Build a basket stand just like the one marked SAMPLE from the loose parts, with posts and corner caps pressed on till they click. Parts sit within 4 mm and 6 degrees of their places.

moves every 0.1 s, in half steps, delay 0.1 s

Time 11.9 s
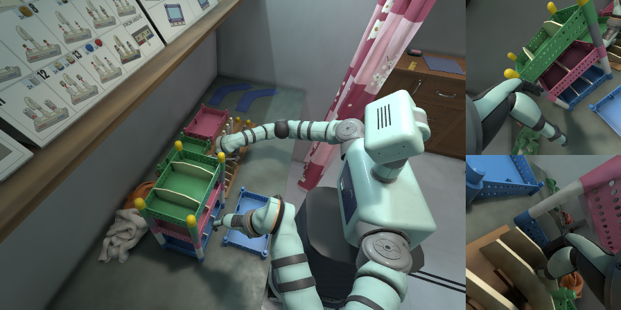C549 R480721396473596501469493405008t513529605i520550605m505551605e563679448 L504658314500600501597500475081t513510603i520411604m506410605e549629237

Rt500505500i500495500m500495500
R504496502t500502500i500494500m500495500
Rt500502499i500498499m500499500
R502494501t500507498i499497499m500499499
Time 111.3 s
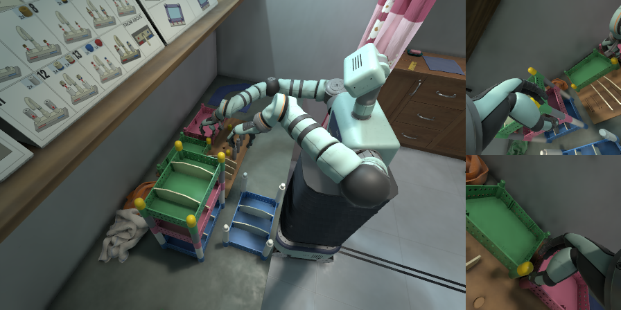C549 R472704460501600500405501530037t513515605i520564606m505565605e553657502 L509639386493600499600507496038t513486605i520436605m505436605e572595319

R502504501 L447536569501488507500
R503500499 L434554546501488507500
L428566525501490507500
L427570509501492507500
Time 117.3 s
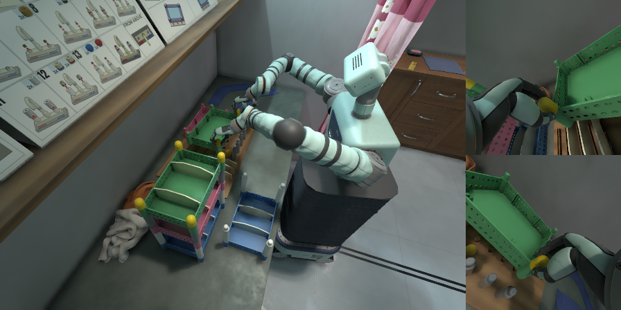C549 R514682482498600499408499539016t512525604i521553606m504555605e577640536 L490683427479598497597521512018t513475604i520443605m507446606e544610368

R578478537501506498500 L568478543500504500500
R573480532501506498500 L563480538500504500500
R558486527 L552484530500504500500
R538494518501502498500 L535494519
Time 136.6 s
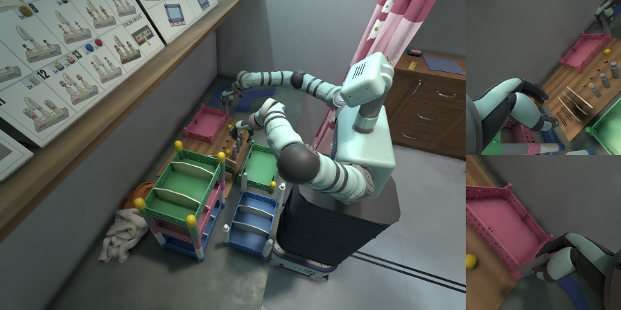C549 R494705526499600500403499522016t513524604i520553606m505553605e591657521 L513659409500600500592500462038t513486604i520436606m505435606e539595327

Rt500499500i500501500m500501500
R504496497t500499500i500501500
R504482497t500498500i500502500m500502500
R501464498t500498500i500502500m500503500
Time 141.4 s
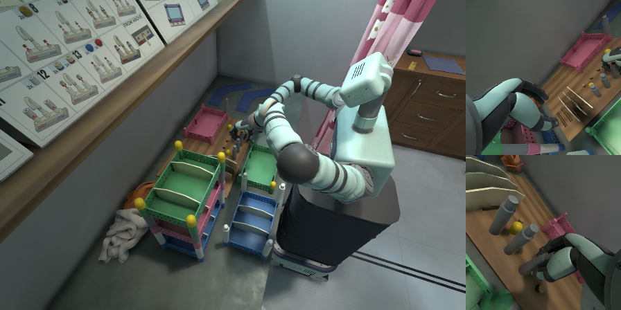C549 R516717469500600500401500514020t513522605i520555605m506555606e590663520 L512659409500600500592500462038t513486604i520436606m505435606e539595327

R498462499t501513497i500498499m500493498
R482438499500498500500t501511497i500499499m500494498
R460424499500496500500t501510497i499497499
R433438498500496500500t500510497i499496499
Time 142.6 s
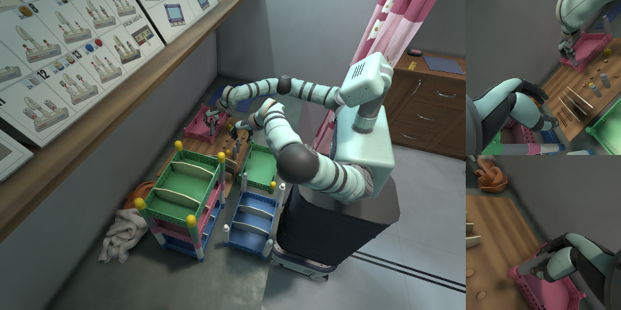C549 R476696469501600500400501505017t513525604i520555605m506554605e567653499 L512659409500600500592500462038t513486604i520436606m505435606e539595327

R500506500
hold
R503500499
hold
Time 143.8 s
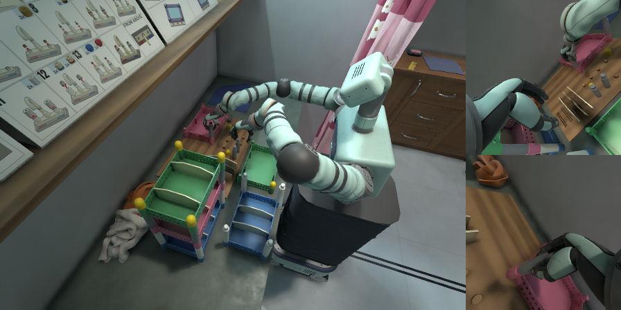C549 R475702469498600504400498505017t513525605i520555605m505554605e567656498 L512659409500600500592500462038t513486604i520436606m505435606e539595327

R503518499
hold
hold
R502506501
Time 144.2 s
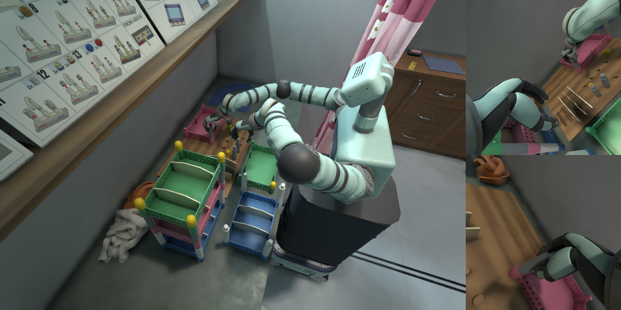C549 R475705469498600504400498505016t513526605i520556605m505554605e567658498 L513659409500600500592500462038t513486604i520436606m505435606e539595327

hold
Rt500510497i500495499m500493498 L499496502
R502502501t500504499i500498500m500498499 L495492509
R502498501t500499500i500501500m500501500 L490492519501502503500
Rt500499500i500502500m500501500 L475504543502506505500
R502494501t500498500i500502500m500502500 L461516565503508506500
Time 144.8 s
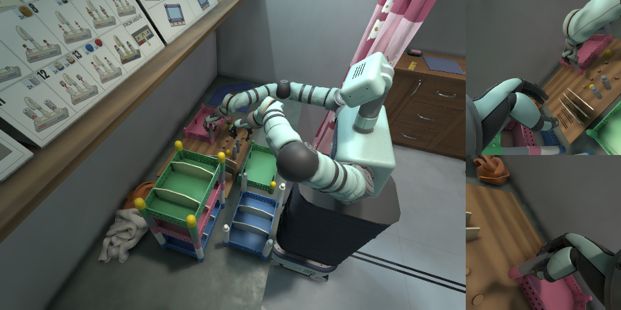C549 R475705469498600504400498505018t513525605i520556605m505555605e567658498 L511658411500600500592501461038t513486604i520436606m505435606e538595329

R502482501t500498500i500503500m500502500 L457524577505510507500
R504464502t500493500i500506500m500506500 L455526580505510507500
R508438506t500489499i500508500m500508500 L453526579507510508500
R511424517500502500500t500492500i500506500 L453526579506512510500
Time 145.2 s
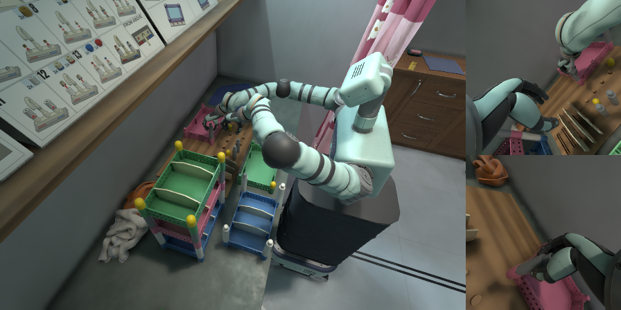C549 R475701470498600504400498505025t513521605i520560605m505558605e567656499 L501664427496600502589505455038t513486604i520436606m505435606e532601343

R521444550i500502500 L453528579506512510500
R530476580498504499500t500499500 L452528581507510508500
R533490595496504498500 L451528583507510508500
R536490599498504499500m501500500e543494546 L452528581506510510500
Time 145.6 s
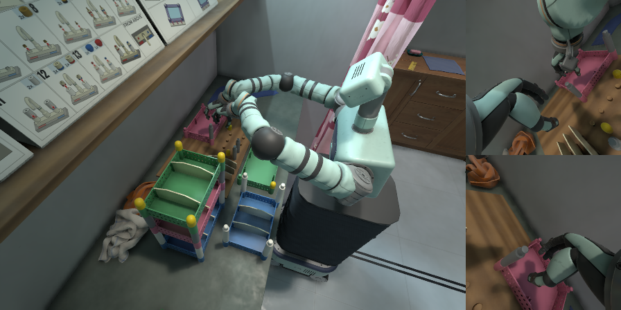C549 R479690480498600503400498507039t513513605i520565605m505564605e572651506 L490670445491599506585511448038t513486604i520436606m505435606e527611358

R537488597498504499500e539490541 L453526579506510510500
R535486596499504497500 L455528576506510510500
R533488595499504497500 L462540559507508508500
R532490592498504499500 L474548540505506507500
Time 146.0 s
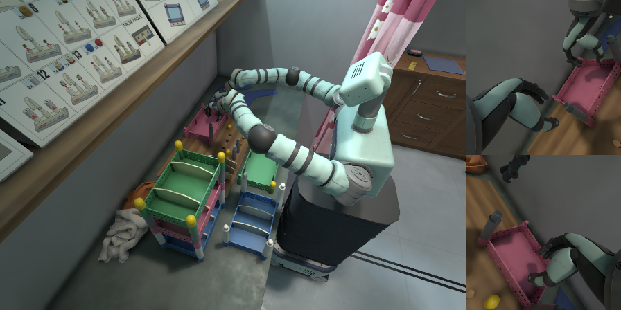C549 R487689502499600502400499510038t513514604i520565605m506565605e583650516 L479677463486599510580517442038t513486604i520436606m505435606e527625375

R532490585498504499500 L487540520
R530490575498504499500 L497528505e507522517
R522496553 L502516496
R513502527501502498500 L503506495502500501500
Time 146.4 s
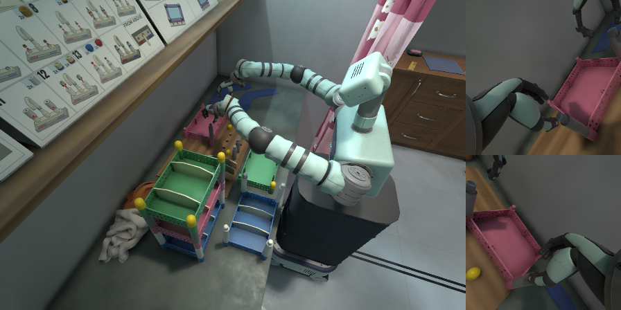C549 R493687522500600500401500512038t513514604i520565605m506564605e590649522 L475686470484598512578520440038t513486604i520436606m505435606e528634382

R506504510
R502504501
hold
hold
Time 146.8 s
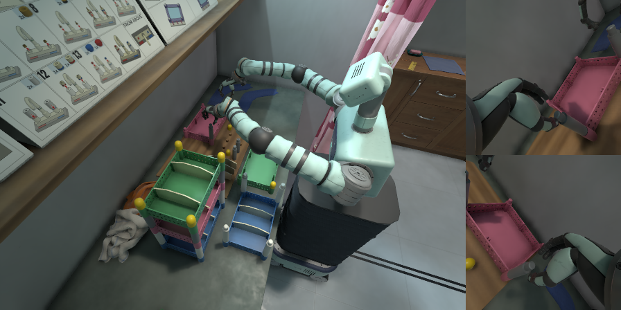C549 R495689526500600500401500513038t513514604i520565605m506564605e591650522 L475688470484598512578521441038t513486604i520436606m505435606e528634382

hold
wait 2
R501496494
L503498495
hold
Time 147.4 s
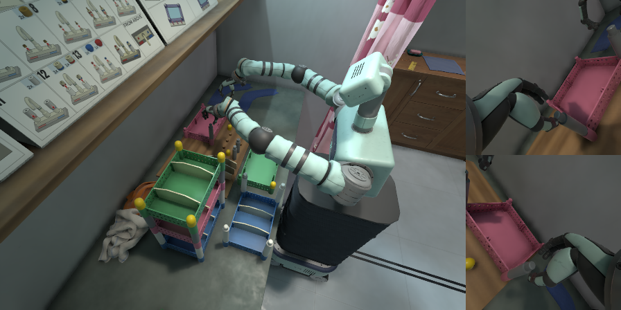C549 R495689526500600500401500513038t513514604i520565605m506564605e591650522 L475688470483598512578521441038t513486604i520436606m505435606e528634382

hold
L502496496
R504498497 L502498496
R502512496499500502500 L505506496
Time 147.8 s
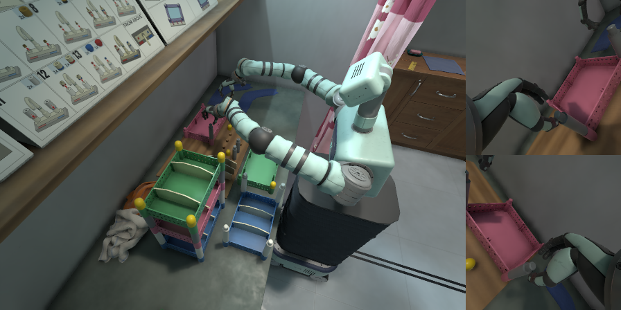C549 R494689526500600500401500513038t513514604i520565605m506564605e591650522 L475688469483598512578521441038t513486604i520436606m505435606e528634382

R500528496 L506518494
R500546496 L503534495
R502558496 L503546495
R503548499 L504550497
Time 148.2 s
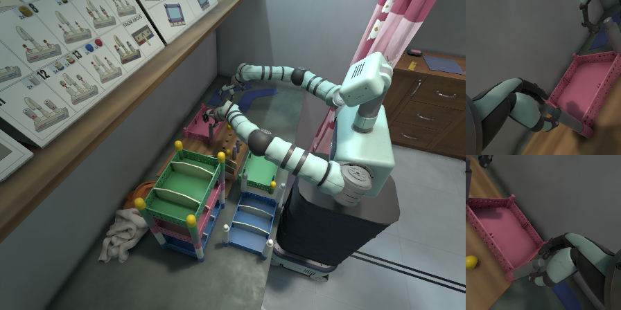C549 R494697526500600500401500513038t513514604i520565605m506564605e592653522 L475694469484598512578521441038t513486604i520436606m505435606e528637382

R504532497t500503500i500498500m500497500 L504548497t500497500i500504500m500503500
R502514496t500505500i500496500m500495500 L505534496502500501500t500495500i500506500m500505500
Ri500496500m500495500 L503520495i500506500m500505500
Rt500504500i500496500m500495500 L503508495t500496500i500506500m500505500
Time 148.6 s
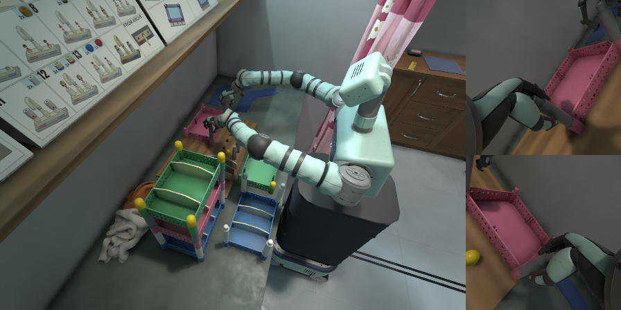C549 R494704526500600500401500513032t513516604i520562605m506561605e592657522 L475704469483598513578521441031t513483604i520440606m505438606e528643383

Rt500504500i500496500m500495500 Lt500496500i500506500m500506500
Rt500504500i500496500m500495500 Lt500496500i500506500m500506500
Rt500504500i500496500m500495500 L504496497t500496500i500506500m500506500
Rt500504500i500496500m500495500 Lt500496500i500501500m500506500
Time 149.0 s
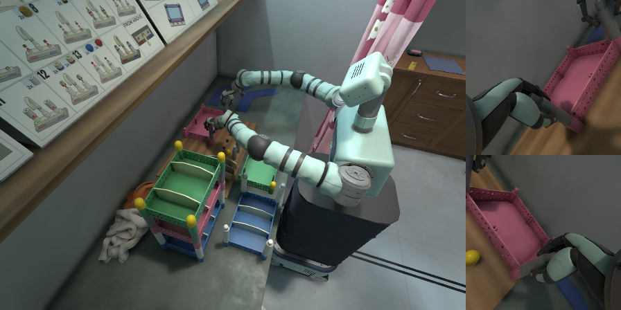C549 R494704526500600500401500513023t513521604i520557605m506556605e592657522 L475704469483598513578521441021t513479605i520445606m505445606e528644383

Rt500504500i500496500m500499500 Lt500501500i500500499m500506500
Rt500499500i500496500 Lt501494498i499507498m500503498
R504494497i500498500 L504494497t502484495i498512496m500507496
R502486496t501511497i499496499m499493497 L502486496t502477492i498514496m500508495
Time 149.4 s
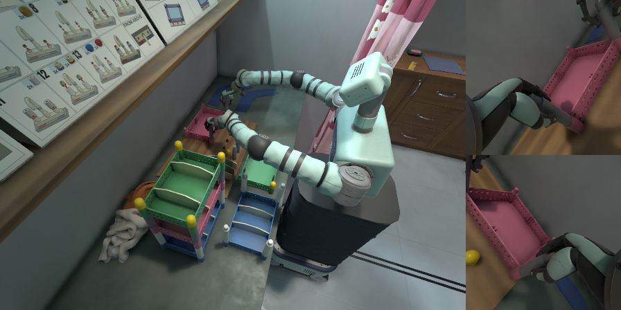C549 R494704526500600500401500513020t513521605i520554605m506555606e592657522 L475704469483598513578521441019t513479604i520447606m505448606e528644383

R503472495t502523492i499492497m499488495 L503470495i498512496
R510448490 L508448489e497466489
R519428478i499491497 L516428479500502500500t503479494m499509496e493448476
R532422461500502500500t502520493i498490497m499487495 L530424461500504500500t503478493i497515495m499511495e486438454
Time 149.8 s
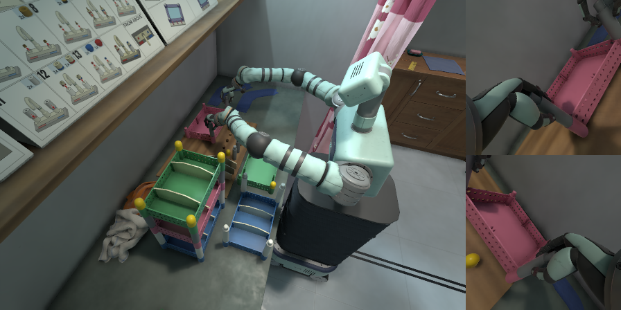C549 R495697525500600500401500513016t513525604i521554605m505554605e593655522 L476697468483598513578521440017t512477604i521447606m506448605e527639382

R545430445500504500500t502523492i498488496m499486494 L540430447500504500500t504475491i497516494m499512494e485436435
R551436434500504500500t502525490i497487495m500485493 L543436437500504500500t504472489i497518493m499514493e488440430
R554440434500504500500t503527489m500484492 L544440435500504500500t504473489e494442431
R555442432498504499500e525460509 L546442436500504500500
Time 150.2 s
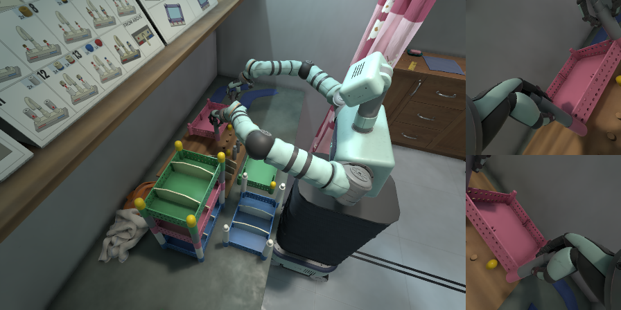C549 R505682513499600500401499516016t513525604i520553605m505553606e600646526 L484683457483598513576521438016t512476604i521447606m504448605e524624368

R556444433498504499500i498487495 L546444436500506500500
R556440433498504499500 L547440434
R557444431499506497500 L549442433499504497500
R556442430 L547442434499506497500
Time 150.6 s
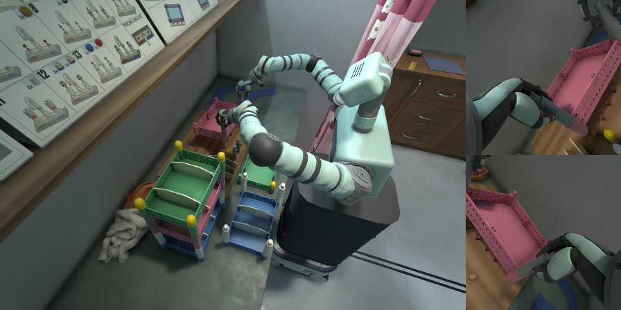C549 R517671499499600500402499520016t513525604i520553605m505553606e606637528 L494671443484598514574522436015t513476604i522447606m503449605e525612352

R555442432500504500500 L546444436498506499500
R555442432500506500500 L546444436500504500500
R555444432 L546444436500504500500
R553446435499504497500 L544446439498506499500i495519492m501511494
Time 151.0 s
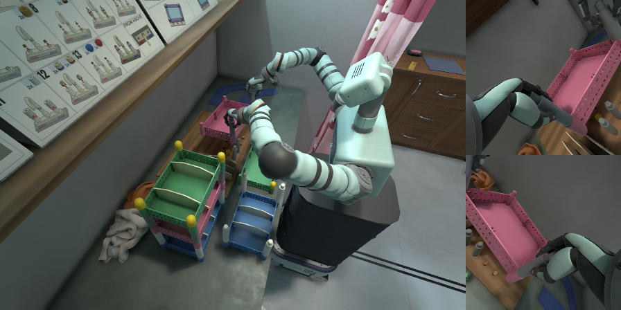C549 R529659484499600500403499523015t513525604i520553605m505553606e608629527 L503659430484598515571522433015t513476604i522447606m503450605e530604336

R547450441 L541450445
R535464455498502499500 L530466457500504500500
R523482469500502500500 L519482474
R510496485 L508494489
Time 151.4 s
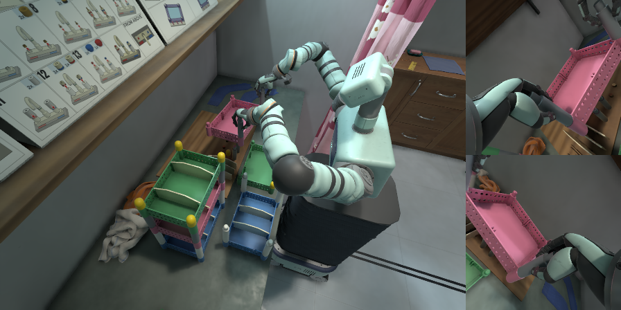C549 R538651473499600500403499526015t513525604i520553605m505553606e608621525 L511651419485598515569521431015t513476604i523447606m504450605e536600323

R505502496 L504500497
L503502499
hold
hold
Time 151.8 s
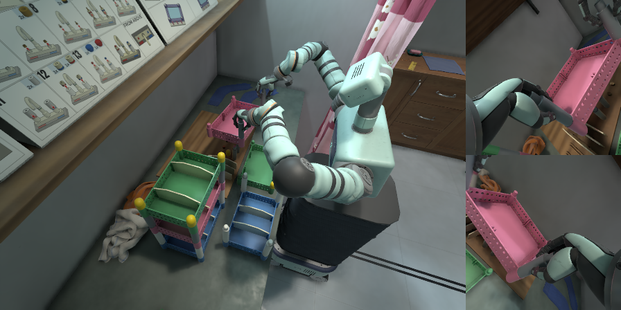C549 R539651472500600500403499526015t513525604i520553605m505553606e607621525 L511652418485598515569521431015t513476604i523447606m504450605e537600322

hold
R501496498
hold
R500498500 L502496501i494520491
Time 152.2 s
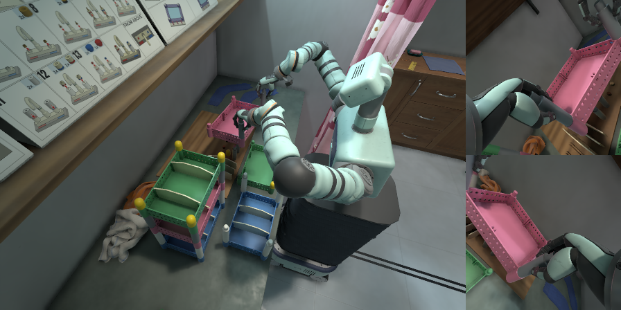C549 R539651472500600500403499526015t513525604i520553605m505553606e607620525 L511651418485598515569521431015t513476604i523447606m504450605e537600322

L502496501
R503496499
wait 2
Rt502527489
B493504503
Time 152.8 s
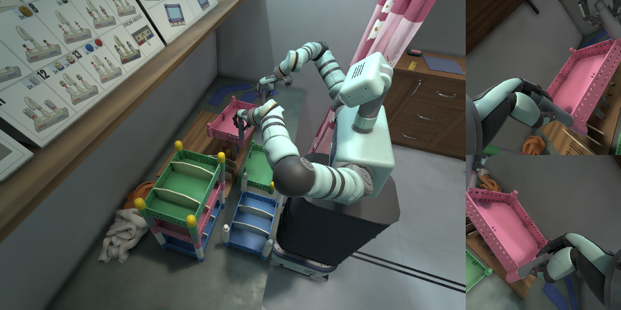C549 R538651473499600500403499526015t513525604i520553605m505553606e607621525 L511651419485598515569521431015t513476604i523448606m504450605e537600322

B482510509
B470517515
B460522519
Li493521491 B453526522
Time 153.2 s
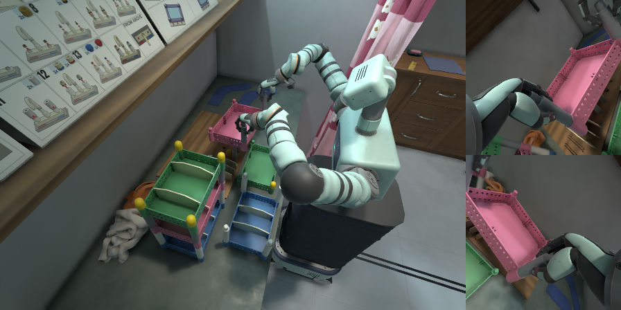C549 R541652465500600499403500523015t512525604i520553605m505553606e610620518 L515652411485598514571520432015t513476604i523448606m504450605e545600313

B449528525
B449527525
B453525523
B459522519
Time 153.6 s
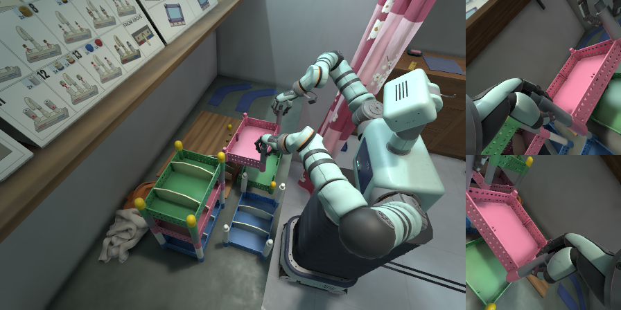C549 R555651439499600500401499516015t512525604i520553605m505553606e618621498 L534651382484598514575521438015t513476604i523448606m504450605e568600290

B469517514
B481510509
hold
hold
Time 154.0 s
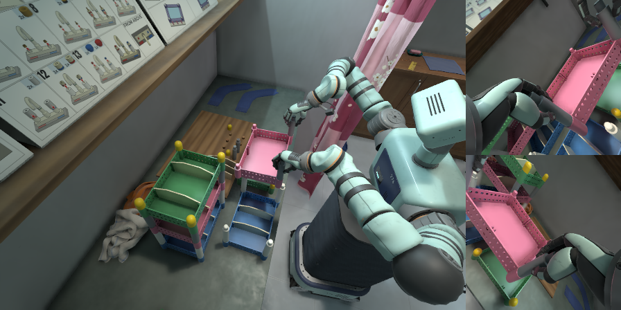C549 R565651423499600501401499512015t512525604i520553605m505553606e624621486 L546651366483598513578521441015t513476604i523448606m504450605e584601276

hold
hold
hold
Lt504473489i494522490m500510495
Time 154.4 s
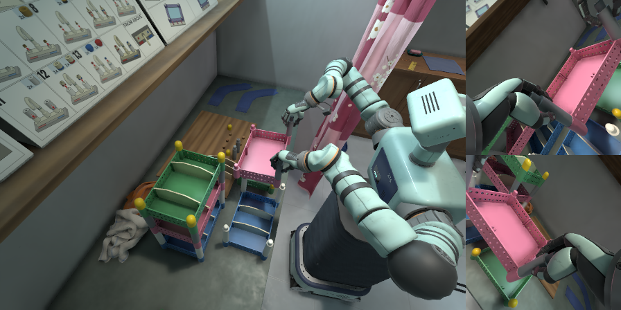C549 R563652425500600500401500512015t512525604i520553605m505553606e624621486 L544652368484598512578520441015t513476604i523448606m504450605e584600276

hold
hold
Li497521491
hold
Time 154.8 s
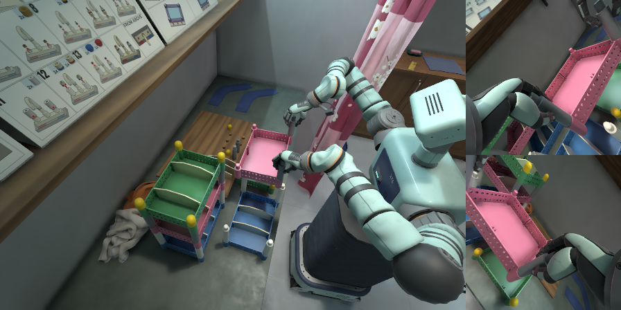C549 R564651424499600500401499512015t513525604i520553605m505553606e624621486 L545651367483598513578521441016t512476604i519447606m504449605e584600275

hold
Li502519493
hold
hold
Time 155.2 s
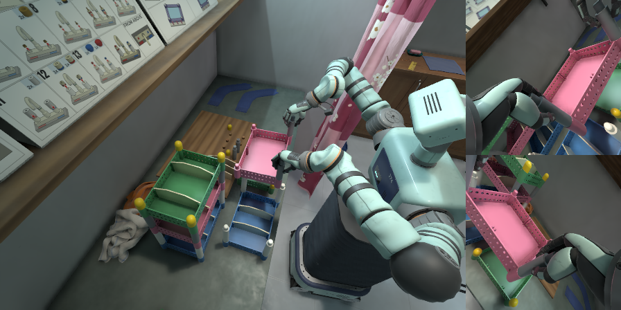C549 R564651425499600500401499512015t513525604i520553605m505553606e624621486 L545652368484598513578521441016t512477604i516446606m504449605e584600275

Lt502473489i497522491
hold
R502488496 L504488500i493523490
R503476495 L505476498t502472489i490522489
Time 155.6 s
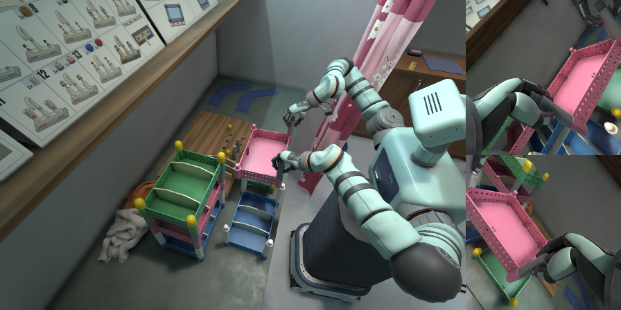C549 R564652425500600500401500512015t512525604i520553605m505553606e624621486 L545652367484598513578521442014t514476604i526450606m504451604e584600275

R500476475 L501476478
R494484447t502526489i498487495 L494484447
R488492421 L488494421i496521491
R487500407 L486500404
